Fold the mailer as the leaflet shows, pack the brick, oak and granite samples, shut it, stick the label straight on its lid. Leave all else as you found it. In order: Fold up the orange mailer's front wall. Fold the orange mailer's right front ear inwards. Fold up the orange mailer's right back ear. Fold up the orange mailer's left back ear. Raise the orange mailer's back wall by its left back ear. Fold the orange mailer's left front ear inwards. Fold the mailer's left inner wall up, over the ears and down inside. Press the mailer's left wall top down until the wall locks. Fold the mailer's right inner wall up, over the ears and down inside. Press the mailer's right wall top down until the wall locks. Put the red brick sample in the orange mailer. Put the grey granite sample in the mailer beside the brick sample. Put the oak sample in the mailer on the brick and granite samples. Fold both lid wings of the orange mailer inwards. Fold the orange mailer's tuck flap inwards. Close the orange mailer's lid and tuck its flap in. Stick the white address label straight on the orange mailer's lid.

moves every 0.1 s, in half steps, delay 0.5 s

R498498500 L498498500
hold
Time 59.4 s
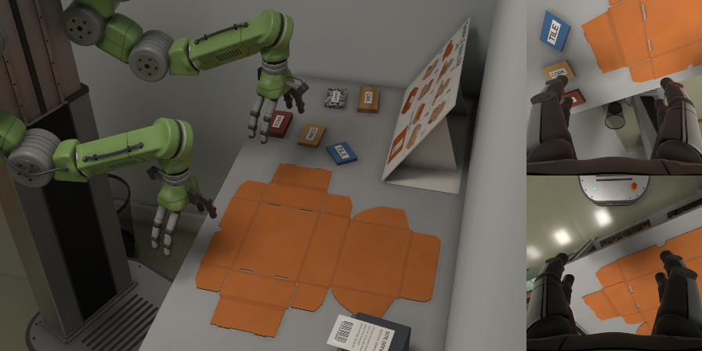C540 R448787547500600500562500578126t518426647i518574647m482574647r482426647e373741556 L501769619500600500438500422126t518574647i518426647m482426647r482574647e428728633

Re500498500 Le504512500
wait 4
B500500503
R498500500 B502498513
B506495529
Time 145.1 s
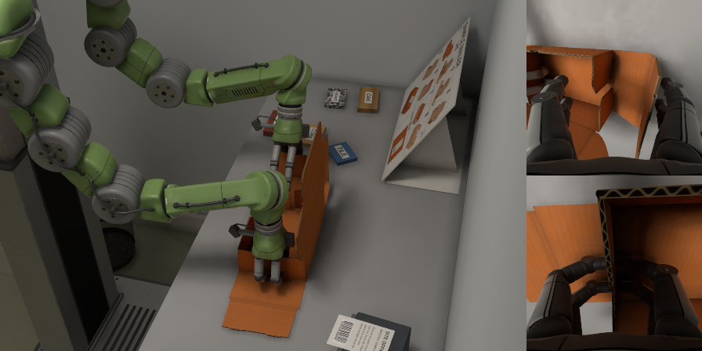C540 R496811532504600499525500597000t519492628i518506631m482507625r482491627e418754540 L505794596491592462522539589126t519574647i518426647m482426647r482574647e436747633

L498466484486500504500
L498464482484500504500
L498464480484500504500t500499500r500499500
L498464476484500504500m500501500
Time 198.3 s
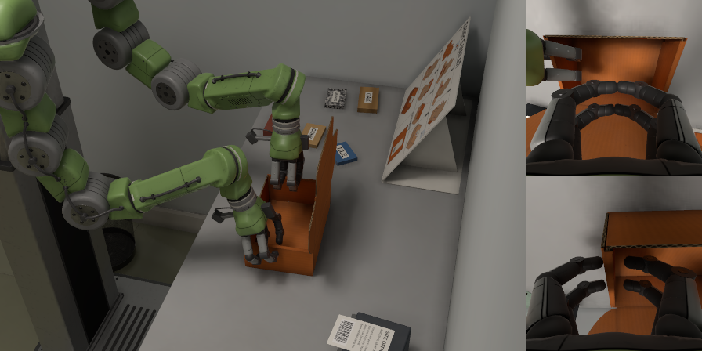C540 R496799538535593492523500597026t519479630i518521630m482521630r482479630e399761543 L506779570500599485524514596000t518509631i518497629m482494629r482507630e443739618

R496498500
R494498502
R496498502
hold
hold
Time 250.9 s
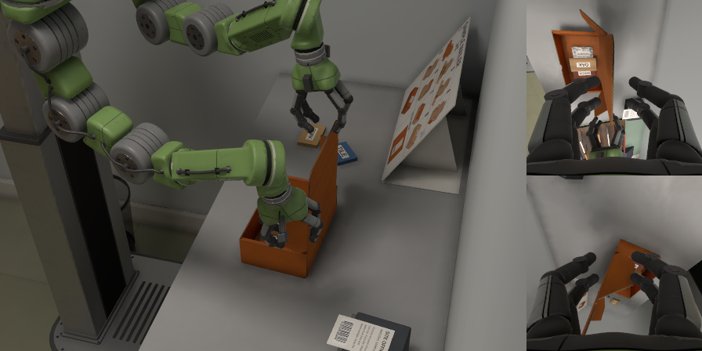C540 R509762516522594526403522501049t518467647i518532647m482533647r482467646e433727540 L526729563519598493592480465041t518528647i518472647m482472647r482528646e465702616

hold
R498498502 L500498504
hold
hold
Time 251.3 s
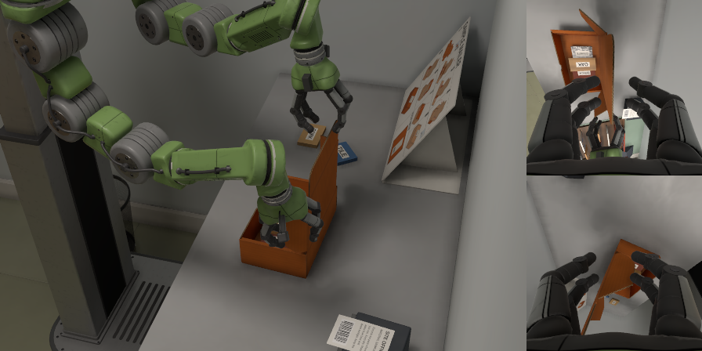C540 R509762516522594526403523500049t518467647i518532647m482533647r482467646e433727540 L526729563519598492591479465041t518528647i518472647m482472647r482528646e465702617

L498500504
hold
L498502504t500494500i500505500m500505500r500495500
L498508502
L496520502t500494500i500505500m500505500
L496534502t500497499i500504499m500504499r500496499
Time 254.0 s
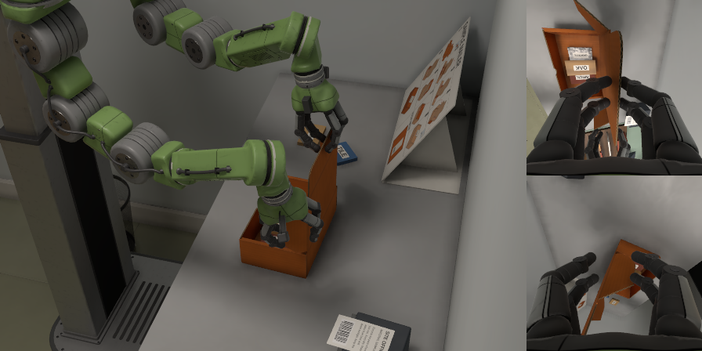C540 R509762516522594526403523500049t518467647i518532647m482533647r482467646e433727540 L526742563520598493591479465006t518512646i518490647m482487646r482511647e464711618

Lt500485493i500520490m500517491r500478490
Lt500473484i500536476m500533477r500462475
Lt500466476i500545462m500543463r500454462
Lt500468477
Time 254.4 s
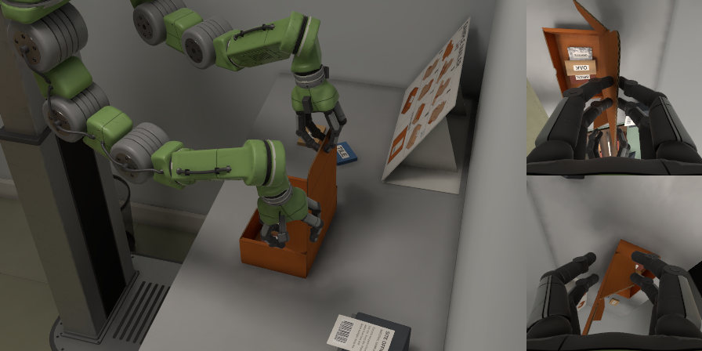C540 R509762516522594526403523500049t518467647i518532647m482533647r482467646e433727540 L526742563520598493591479465001t518509647i518492647m482491647r482509647e464711618

Lm500542465r500456463
hold
hold
hold
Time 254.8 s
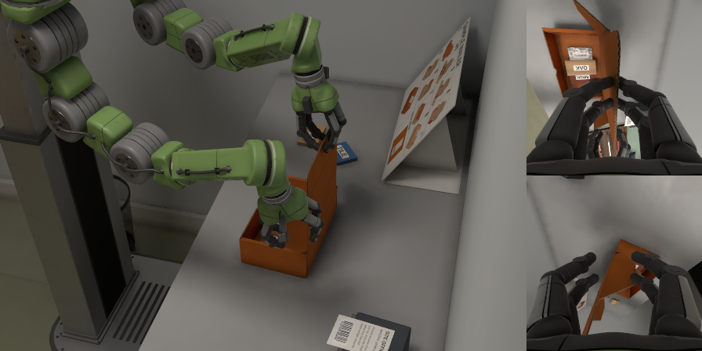C540 R509762516522594526403523500049t518467647i518532647m482533647r482467646e433727540 L526742563520598493591479465000t519507646i518494646m482494645r482507646e464711618

hold
L498492502
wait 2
L498496504
hold
L498498504500500498500
L492502506496500490500
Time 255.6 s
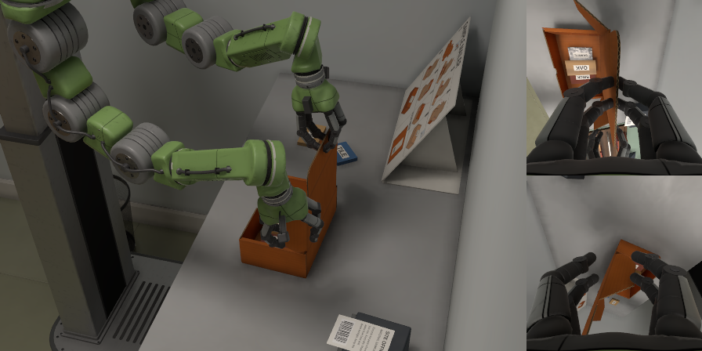C540 R509762516522594526403523500049t518467647i518532647m482533647r482467646e433727540 L526742562519598493591479465000t519506645i518494646m482494645r482506646e464711618

L484508508492500482500
L478512510490500472500
L476516512488500466500
L474522512486500464500i500544464
L476528512486500464500
R502500502 L478532512486500464500
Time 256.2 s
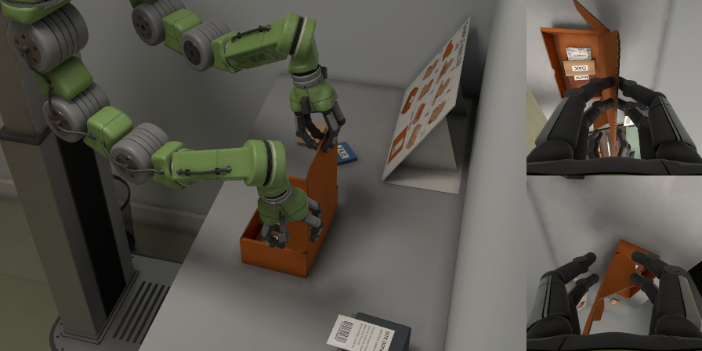C540 R509762516522594526403522500049t518467647i518532647m482533647r482467646e433727540 L525742563526596490590472466000t519506645i518494645m482494645r482506646e460716620

L478538512488500464500i500543465m500541466
L476542512488500466500
L474546512490500468500
L476544512494502480500
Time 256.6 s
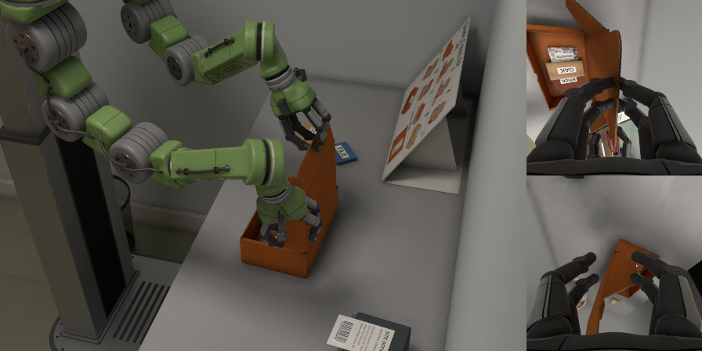C540 R508762516522594526403523500049t518467647i518532647m482533647r482467646e433727540 L521743564547586482581450470000t519507646i518495645m482495645r482506646e451727625

L478538512t500475484i500536475m500534476r500464475
L478526512t500492496i500514493m500514493r500487494
L478518512t500502501i500501500m500501500r500501501
L482520510t500503501i500500499m500500499r500502501
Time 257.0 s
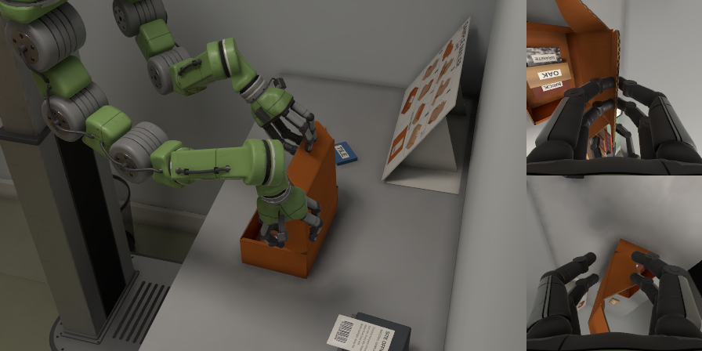C540 R508762516522594526403523500049t518467647i518532647m482533647r482467646e433727540 L516746566568569474564427476000t519506645i518495645m482495645r482506645e438741636

L488526508t500501500i500502498m500502498r500499500
L490530506i500501499m500501499r500499500
L492532506t500501500i500499499m500499499r500501500
L496536504t500509501i500490500m500492500r500509500
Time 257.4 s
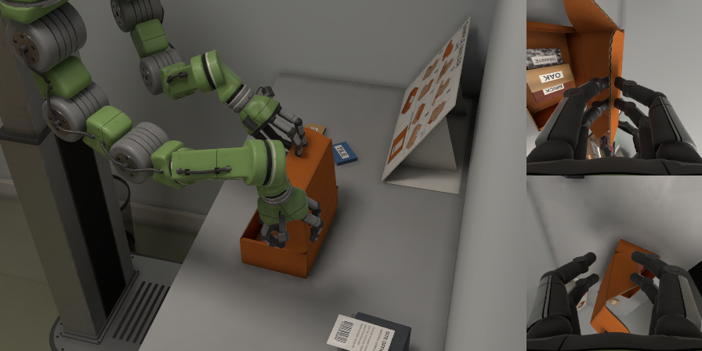C540 R509762516522594526403523500049t518467647i518532647m482533647r482467646e434727540 L511750568572563472559423477000t519506645i518493647m482493646r482506645e431746644

L502540502t500505501i500494500m500496500r500505500
L506542500t500510500i500491500m500491500r500509500
L508542500t500510500i500493500m500492500r500508499
L512542498t500510499
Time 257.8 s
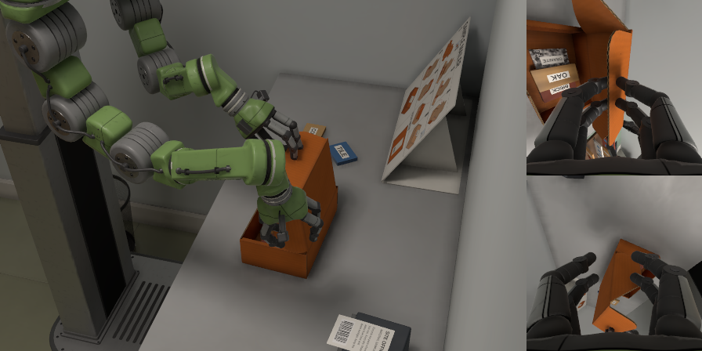C540 R509762516522594526403523500049t518467647i518532647m482533647r482467646e433727540 L509754569572563472559423477002t519509645i518491647m482491646r482509646e429747647

L514538498t500506500m500497501r500502499
L514532498t500498500m500499501r500497500
L514530498r500496500
L512522498
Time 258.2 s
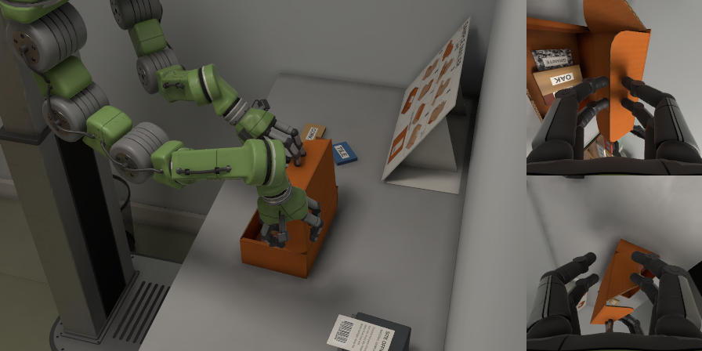C540 R509762516522594526403523500049t518467647i518532647m482533647r482467646e433727540 L509760569572564472559423477021t519520646i518483646m482484646r482521647e428748648

L508516500t500497500r500495500
hold
L500508502r500495500
Lr500495500
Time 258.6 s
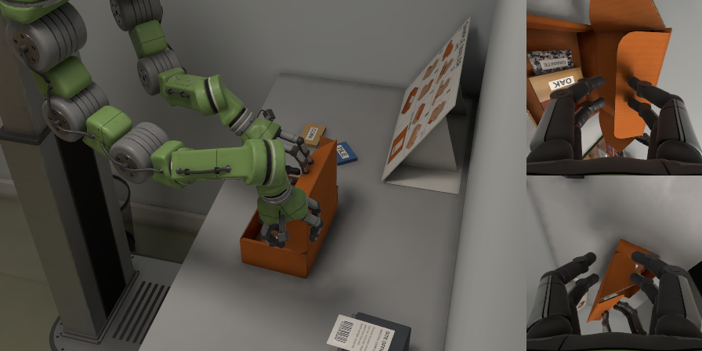C540 R509762516522594526403523500049t518467647i518532647m482533647r482467646e433727540 L512766568572564472559423477031t519525646i518479646m482479647r482529646e428749648

Lr500495500
L498506504r500498500
R502498500 L488500510500498504500t500496499i500507498m500507498r500493498
R504496500 L476490520500496510500t500493498i500510497m500510497r500490497
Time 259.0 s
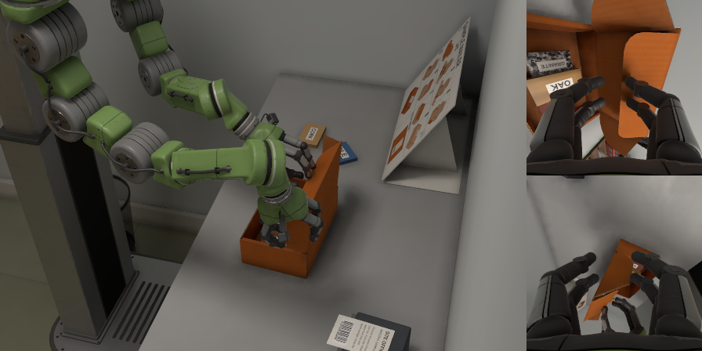C540 R509762516522594526403523500049t518467647i518532647m482533647r482467646e433727540 L514768567572564472559423477027t519522646i518479646m482479647r482527647e429749648

R506496500 L458476538500494518500t500497499i500505498m500505498r500494498
R504496500 L448468558498490526500t500506501i500493501m500493501r500504501
L467472582496486534500t500512502i500485503m500485502r500511502
L497478598496484542500
L519486606496484546500i500492501m500492501
L533492604496484546500i500497500
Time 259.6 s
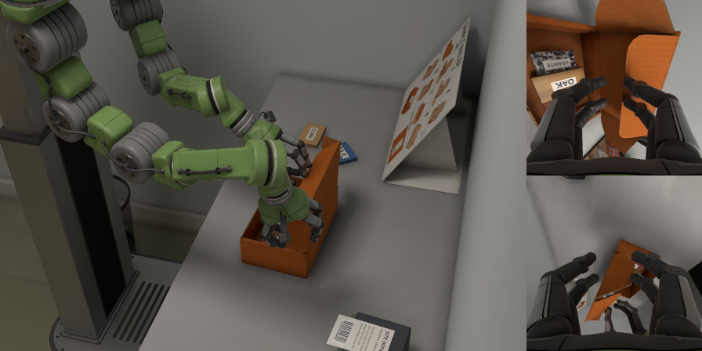C540 R509762516522594526403523500049t518467647i518532647m482533647r482467646e434726540 L511767569570566473562425478019t518518645i518484645m482484645r482521645e428749649

L545498598496482548500t500502500i500497500m500497500r500502500
R500498502 L555500586496482548500r500502500
L576506563496482546500
L592512537496486542500t500502500i500498500m500498500r500503500
